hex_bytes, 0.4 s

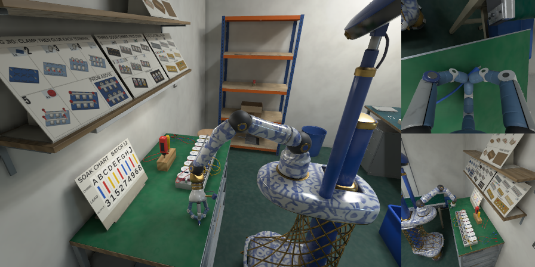R -10 830 749, 5 86 -51, -82 -26 -51, 4, tips 0 -9 132, 9 5 130, -9 6 133. Base. Camera 837, 0 43 90, 100 0 0

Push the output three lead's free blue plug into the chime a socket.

8C486D696800800800FFF8008008007F17F27FD81C7F37EC800800800
